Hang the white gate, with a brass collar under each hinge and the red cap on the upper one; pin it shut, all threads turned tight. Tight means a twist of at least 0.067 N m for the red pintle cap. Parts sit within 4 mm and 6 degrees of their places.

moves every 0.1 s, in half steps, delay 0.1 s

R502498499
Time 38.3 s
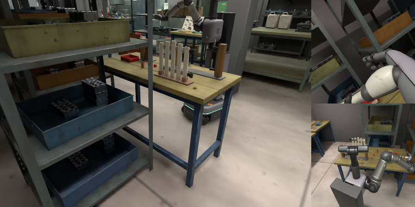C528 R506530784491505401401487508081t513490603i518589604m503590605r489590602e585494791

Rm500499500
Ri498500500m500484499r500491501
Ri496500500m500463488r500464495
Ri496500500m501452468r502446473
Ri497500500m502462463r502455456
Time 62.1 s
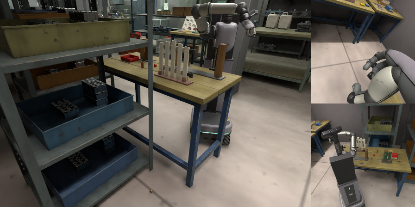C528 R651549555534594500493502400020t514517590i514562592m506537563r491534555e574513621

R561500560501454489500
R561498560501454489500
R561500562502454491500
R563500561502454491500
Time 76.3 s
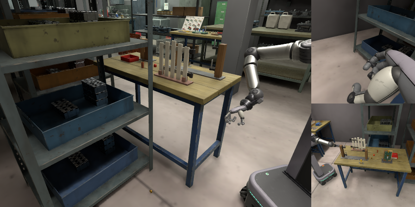C528 R595639445483577438404500527020t514517590i514562592m506537563r491534555e642569529

B561529491
B559528492
B556527492
B553525492
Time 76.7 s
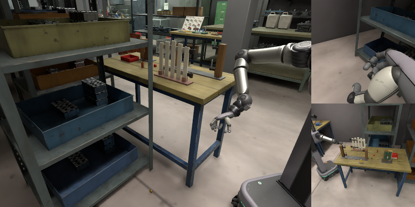C528 R572639430481576438405500530020t514517590i514562592m506537563r491534555e621569512

B550523493
B546522494
B541520494
B537518495
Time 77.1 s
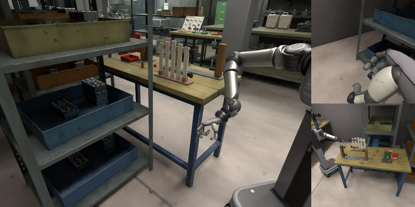C528 R553640418480577439405500532020t514517590i514562592m506537563r491534555e604569499

B533516496
B528514496
B523511496
B518509497
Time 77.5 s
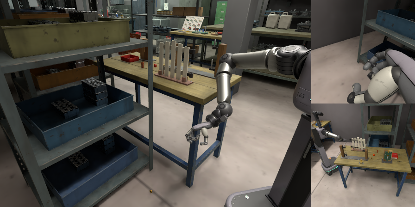C528 R540640409479577439406500533020t514517590i514562592m506537563r491534555e592569490

B513506498
B508504499
B504502499
B504503495
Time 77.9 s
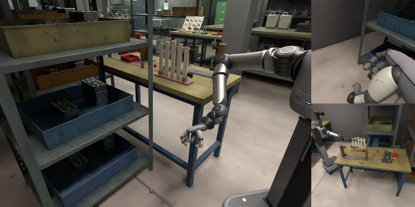C528 R535640406478577439406500534020t514517590i514562592m506537563r491534555e587569486

B509506487
B517511477
B524516468
B531520460
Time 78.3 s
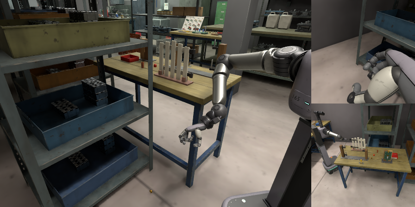C528 R531639408475576440408500538020t514517590i514562592m506537563r491534555e587569485

B537523453
B542526446
B546529439
B551531433
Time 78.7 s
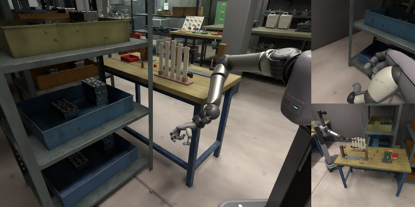C528 R519639413467576445414500552020t514517590i514562592m506537563r491534555e586569481

B555533429
B558535425
B559536422
B561536421
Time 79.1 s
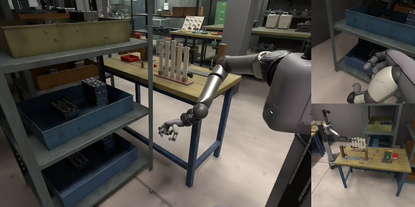C528 R504639424456576453428500569020t514517590i514562592m506537563r491534555e585569475

B561536421
B561536421
B560535422
B558534425
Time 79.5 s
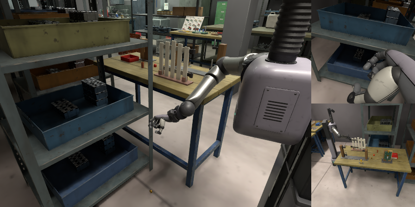C528 R492639438447576464444500583020t514517590i514562592m506537563r491534555e582569472

B554533429
B551531433
B547529439
B542526445
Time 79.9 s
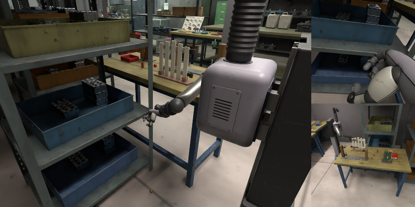C528 R483639454440577476463500593020t514517590i514562592m506537563r491534555e578569468

B536523452
B530519460
B523515469
B516511477
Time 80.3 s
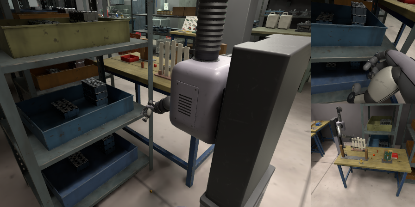C528 R479640466437577485477500597020t514517590i514562592m506537563r491534555e575569466

B510507486
hold
hold
hold
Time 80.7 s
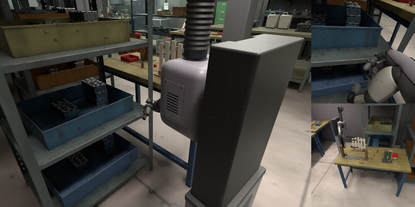C528 R478640470437577488481500598020t514517590i514562592m506537563r491534555e574569465

hold
hold
hold
R499500498
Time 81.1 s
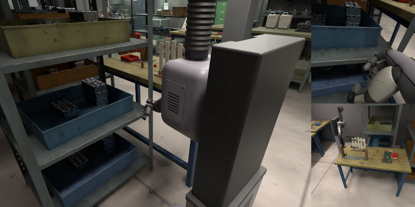C528 R479639470437576488481500598020t514517590i514562592m506537563r491534555e574569465

R499506498e500506500
R499514498e500514500
R500524500e502524499
R500532500e502534499
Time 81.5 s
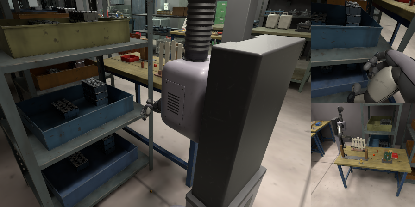C528 R479641470437576488481500598020t514517590i514562592m506537563r491534555e574571465

R500540500e502542499
R499546498e500548500
R498554499e498554501
R498562499e496558501
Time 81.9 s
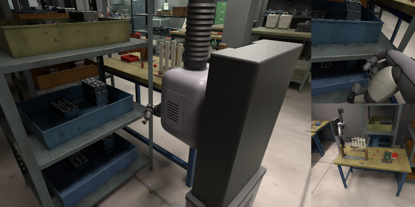C528 R479647470437577488481500598020t514517590i514562592m506537563r491534555e574577465

R499564498e496560501
R499562498e500560500
R499558498e500558500
R500554500e502556499
